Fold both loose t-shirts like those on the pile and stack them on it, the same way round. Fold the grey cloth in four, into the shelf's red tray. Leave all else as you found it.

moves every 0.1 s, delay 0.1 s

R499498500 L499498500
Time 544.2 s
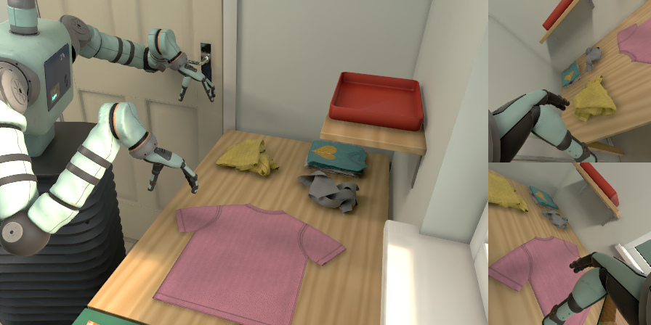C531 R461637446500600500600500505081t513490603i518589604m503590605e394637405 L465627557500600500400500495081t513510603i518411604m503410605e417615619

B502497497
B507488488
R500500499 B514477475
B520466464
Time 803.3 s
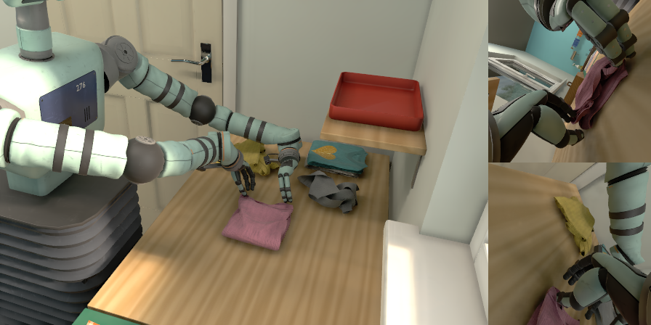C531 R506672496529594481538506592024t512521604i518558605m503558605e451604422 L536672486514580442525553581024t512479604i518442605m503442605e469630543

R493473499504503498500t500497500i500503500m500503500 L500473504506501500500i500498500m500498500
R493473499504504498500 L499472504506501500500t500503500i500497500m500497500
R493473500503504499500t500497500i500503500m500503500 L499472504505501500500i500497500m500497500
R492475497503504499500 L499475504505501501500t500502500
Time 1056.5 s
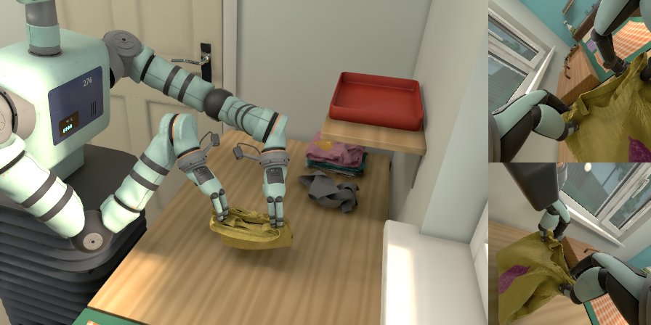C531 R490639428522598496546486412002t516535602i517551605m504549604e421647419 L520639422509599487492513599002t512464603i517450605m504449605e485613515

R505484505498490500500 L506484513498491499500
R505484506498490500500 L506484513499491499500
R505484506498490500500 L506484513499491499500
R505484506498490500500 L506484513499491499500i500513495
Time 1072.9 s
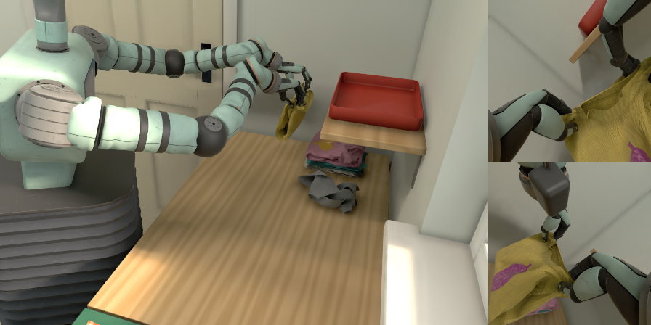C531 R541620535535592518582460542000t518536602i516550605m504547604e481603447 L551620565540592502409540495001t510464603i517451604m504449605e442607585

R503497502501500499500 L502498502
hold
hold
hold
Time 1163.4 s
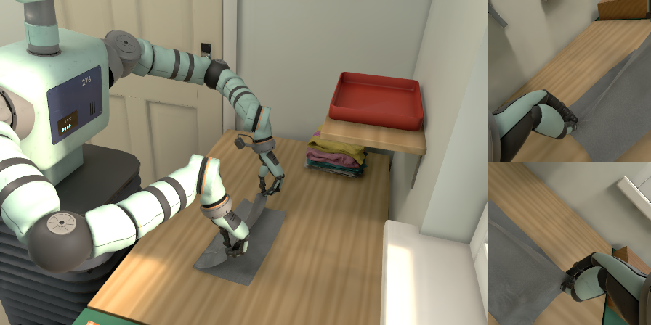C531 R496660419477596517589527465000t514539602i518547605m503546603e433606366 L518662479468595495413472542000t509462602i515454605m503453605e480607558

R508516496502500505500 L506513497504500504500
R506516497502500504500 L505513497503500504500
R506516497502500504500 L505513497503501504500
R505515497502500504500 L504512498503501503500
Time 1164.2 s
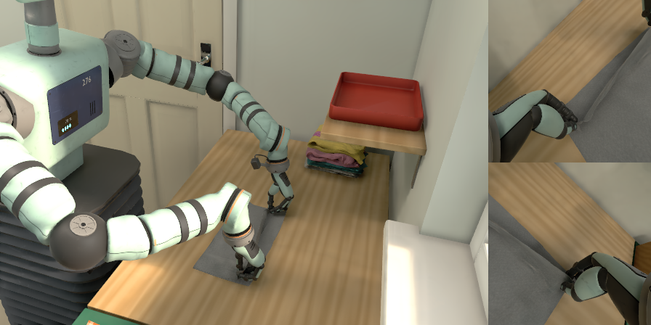C531 R502674417463590522584542467000t514539602i518547605m503546603e437612373 L523674477456590505418458539000t509462602i515454605m503453605e483611546

R499502500 L499501500
hold
hold
R499499500
hold
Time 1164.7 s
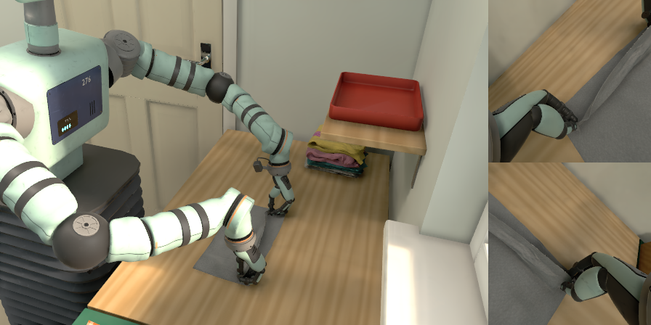C531 R503676417462590522584543467000t514539602i518547605m503546603e437613375 L523676476455589506419456539000t509462602i515454605m503453605e483612544

hold
R500499500
hold
R500498500
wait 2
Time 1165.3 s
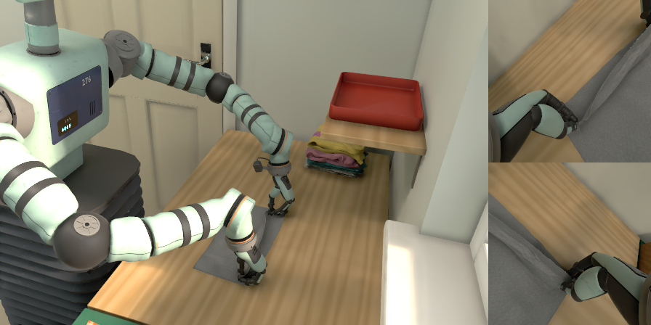C531 R503676417462590522584543467000t514539602i518547605m503546603e437613375 L523676476455589506419456539000t509462602i515454605m503453605e483612544

R498498500 L497493501500500499500
R498497500 L495486502500500498500
R497497500 L494483503499500497500
R497497501 L493483503
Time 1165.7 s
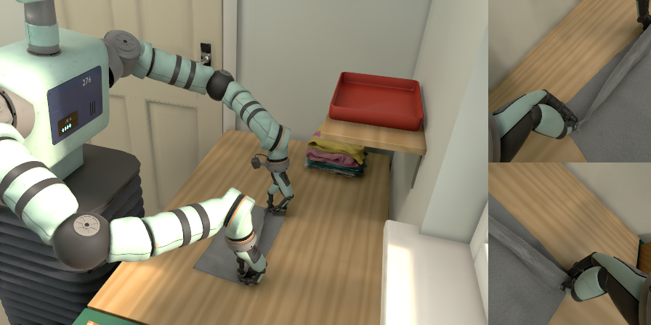C531 R503676417462590522584543467000t514539602i518547605m503546603e437613375 L522672477457590506418458539000t509462602i515454605m503453605e484610546

L492490503
R499498500 L493497503
L492500503500500500500
L493501503
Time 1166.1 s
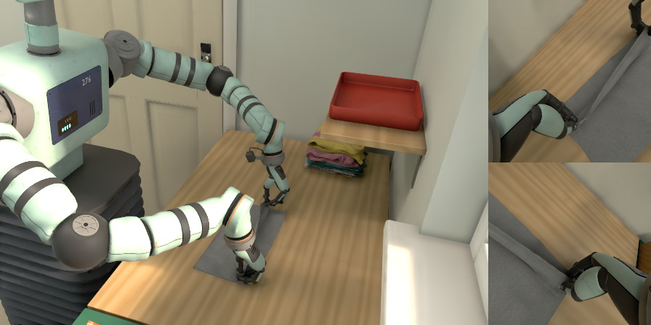C531 R502676417462590522584543467000t514539602i519547605m503546603e437613374 L519670478458590505418459539000t509462602i515454605m503453605e483609550

R499499500 L497505502
R499500500 L501509500501500501500
R499501499 L503512498501500502500
R499501499 L504511498501500502500
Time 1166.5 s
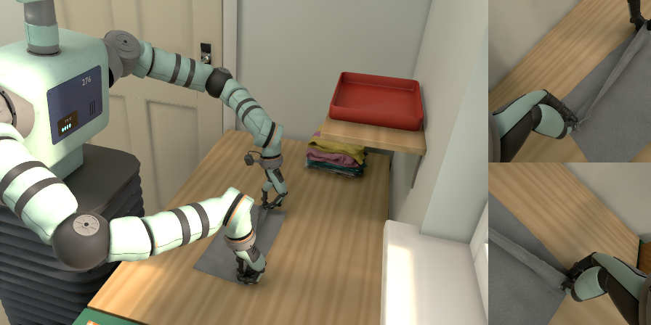C531 R503676417462590522584543467000t514539602i519547605m503546603e437613375 L519673479457590506418458539000t509462602i515454605m503453605e483610550

L502506499
hold
hold
hold
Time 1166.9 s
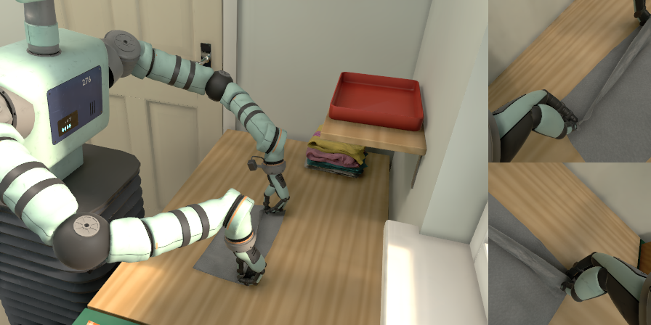C531 R503677417462590522584543467000t514539602i519547605m503546603e437613375 L520676478455589506419457539000t509462602i515454605m503453605e483612547

hold
R499498500500500499500t501508497i499491497m500498500 L499499500499500499500t506487495i501513495m501505498
R499497500499500498500t500507498i499492498 L499498500499500498500t505495498i501507497m501502499
R499497500499500497500t500503499i499495498m500499500 L499498500499500497500t504506501i502499499m500499500
R500497500499500497500t499495501i499500500m500503501 L500498500498500497500t503509502i502498500m500498500
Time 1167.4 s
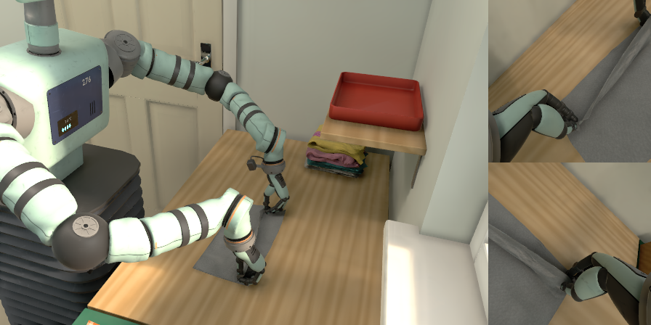C531 R503676417464591522584542467000t514539602i519547605m503546604e437613374 L520676478457590505418458539000t509462603i516454605m504453605e482612548

R500497499499500497500t499489502i499504500m500506501 L500497500498500497500t504512502i501494500m500495500
R500497499499500496500t499490502i499502500m500504501 L500497500499500497500t502508501i501496500m500497500
R499497500499500496500t500489501i500506500m500506500 L500497500499500497500t500506500i500495500m500495500
R499497500498500497500t500496500i500503500m500502500 L500497499498500496500m500498500
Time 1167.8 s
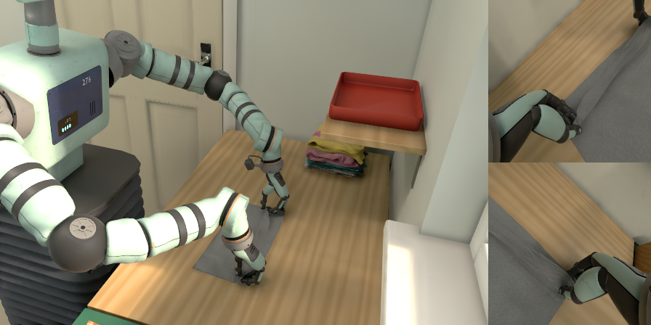C531 R503676417468593520587537466006t513531604i518550605m503550605e436613373 L521675478461592503416463540010t513472604i518449605m504449605e482612550

R502498499497500495500t500496500i500504500m500504500 L502498498498500493500t499502500i500497500m500497500
R504498499496500493500 L505499498498500491500t500502500i500498500m500498500
R504498499496500492500t500498500i500502500 L507499498498501490500
R504498498495500492500t500498500i500502500m500502500 L507498497498501489500t500502500i500498500m500498500
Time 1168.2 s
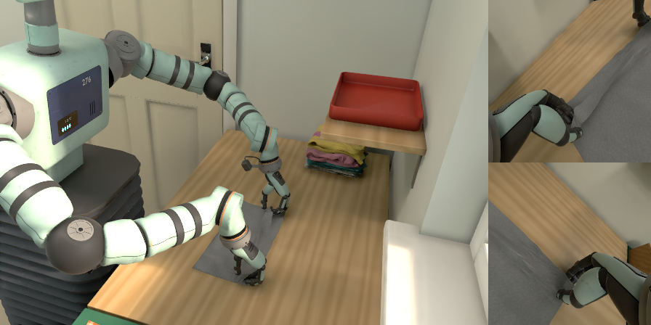C531 R505676416476596516589529465016t513525604i518554605m503554605e435614373 L522675477470595501413472541016t513475604i518446605m503446605e481613552

R504498498495500492500t500498500 L507499497498501489500
R504499498495499492500 L507499497498501489500
R503498498496499493500 L508498497499500491500
R503497499497500495500t500499500i500501500m500501500 L508498497500500494500t500501500
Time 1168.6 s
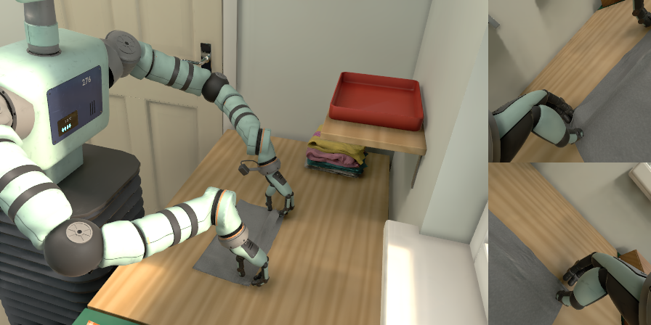C531 R507676415488599509592515464019t512523604i518556605m503556605e434615372 L527675476486599499411488543020t513477604i518444605m503444605e479615553

R504497498496500495500 L509498497501500495500
R504497498496500495500t500499500 L509497497501500494500i500499500m500499500
R504497499497500495500 L509497497500500494500e503499494
R503495499497500495500t500498500i500502500m500502500 L508496497500500495500t500502500i500498500m500498500
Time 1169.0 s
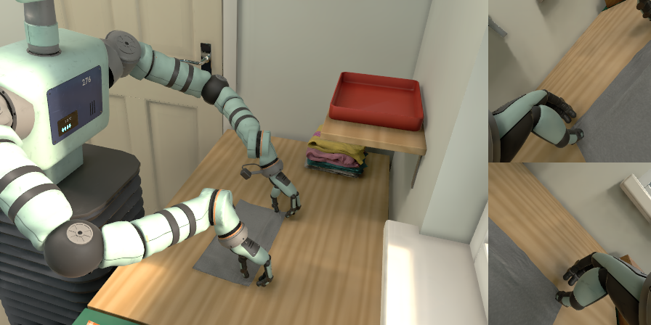C531 R510675414495600503593505463021t512523604i518556605m503556605e434615373 L531675475495600500410496543021t512477604i518444605m503444605e479616551

R501489500497498496500 L506488499500500495500
R500481502498496496500t500497500i500503500m500503500 L503479500499500496500t500503500i500497500m500497500
R500477503499496496500 L501476501499500497500
R499479503499496497500 L501478501499500497500
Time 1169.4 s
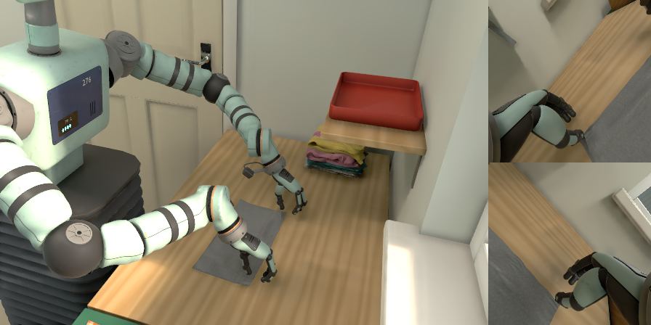C531 R511670414502600499594498466025t512521604i518558605m503558605e434614372 L535670474502600499410502543025t512479604i518442605m503442605e480614551

R499487502 L500486500
hold
hold
hold
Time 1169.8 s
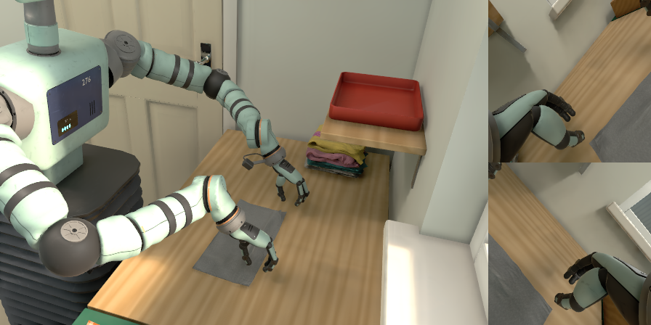C531 R511665415505600499595495470027t512520604i518560605m503560605e434613370 L535665474505600498410505543027t512480604i518440605m503440605e481612553

R497497511499494500500 L498498500500506500500
R494497521499487500500 L497497501500512500500
R493497524500485500500 L497497501500513500500
R493497524500486500500e504496503 L497497500500513500500t500501500
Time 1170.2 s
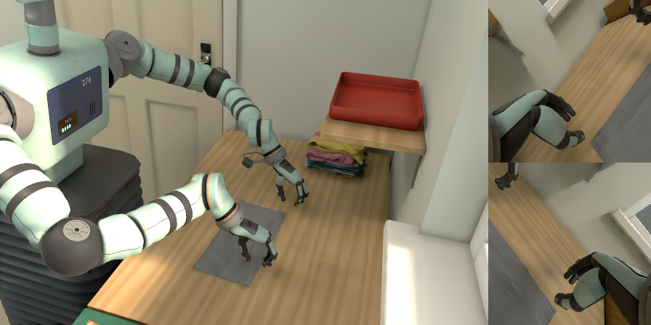C531 R511665420505600498598495479027t512520604i518560605m503560605e434612371 L535665474504600498414505551027t512480604i518440605m503440605e481611554

R493497523499486500500 L497497500500514500500
R493497523499485500500 L496498500500514500500
R493497523500485501500 L496498500500513501500
R494496524500486501500 L496497500500513501500
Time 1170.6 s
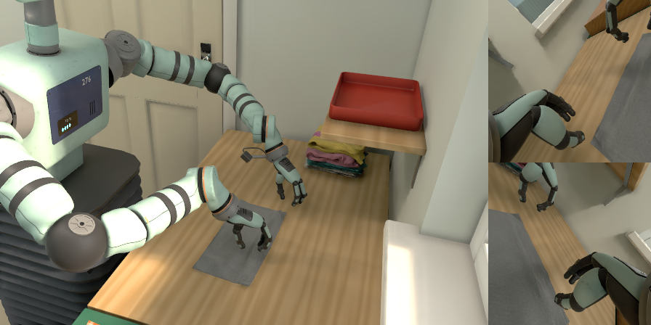C531 R508664430505600498600495502027t512520604i518560605m503560605e436611372 L534664474504600497427505568028t512481604i518440605m503440605e481608556

R494497524500486500500 L496497500500513500500
R493497523500486500500t500499500 L497498500500513500500
R493497523499486500500 L497498500500514500500
R493497523499486500500 L496497500500514500500
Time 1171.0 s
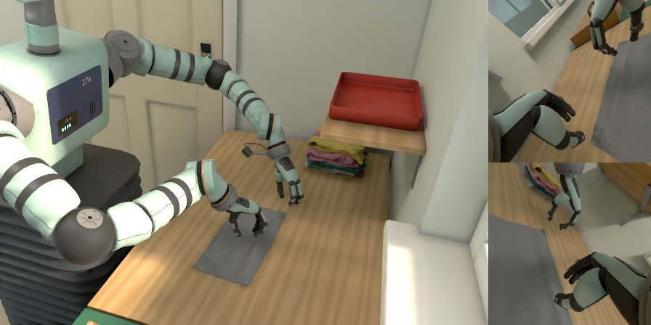C531 R505663441505600498597496523028t512519604i518560605m503560605e438610375 L533664474503600496442504581028t512481604i518440605m503440605e481606557

R493497523500485501500 L496497499500513500500
R494497523500485501500 L497498499501513500500
R496500524500486500500 L496500499501515500500
R497503523499486500500e509496513 L495502500501516500500
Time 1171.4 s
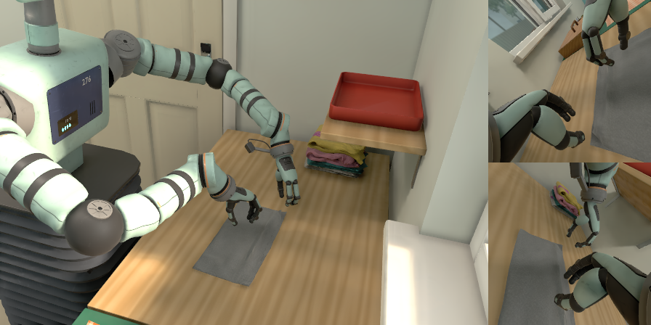C531 R503663451505600498589497545028t512519604i518560605m503560605e441609379 L532664474502600497460504592028t512481604i518440605m503440605e482605556

R498504523499485500500 L495504500501517500500
R498505523500485500500 L496504499501517499500
R498505523500485500500 L496504499501516499500
R498504523499485499500 L495504499501516500500
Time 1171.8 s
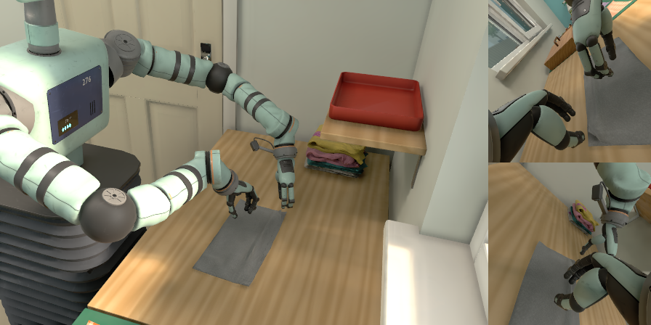C531 R502665462505600498577498564028t512519604i518560605m503560605e445608385 L531666474501600497485503599028t512481604i518440605m503440605e482608553

R498504523499485499500 L495504499501516500500
R498505523499485500500 L495504499501516499500
R499505523499486500500 L495504499501516499500
R498505523499486500500 L496504500501516500500
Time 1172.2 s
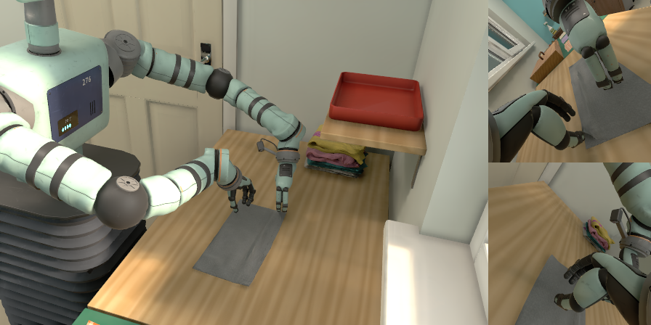C531 R502668473506600497560499580028t512519604i518560605m503560605e449607394 L529668474501600498510502599028t512481604i518440605m503440605e483610548

R498504523499485500500 L496503499501517500500
R498504522500486500500 L495503499501515499500
R498502513500492499500 L497501499501509499500
R498499504500497499500
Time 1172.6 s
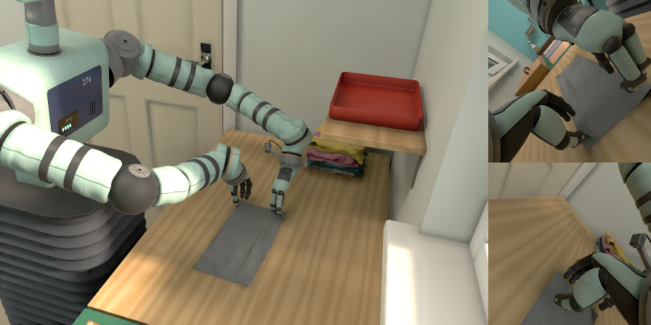C531 R501671483506600497541500591028t512519604i518560605m503560605e451608404 L528671474502600499534501594028t512481604i518440605m503440605e484612542

hold
hold
L498498500
hold
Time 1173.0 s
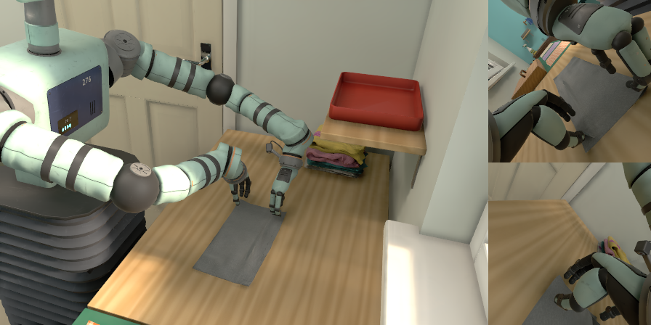C531 R501671485507600498538500592028t512519604i518560605m503560605e451609405 L527671474502600499537500593028t512481604i518440605m503440605e484612541

R498498498
hold
hold
hold
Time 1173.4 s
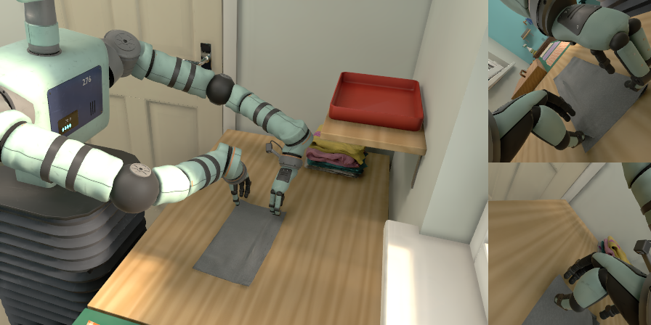C531 R501671484507600498538500592028t512519604i518560605m503560605e451609405 L527671474502600499537500593028t512481604i518440605m503440605e484612541

R499503498 L498503499
R499507498 L497507499
R499508498 L497508499
R499507498 L497507499
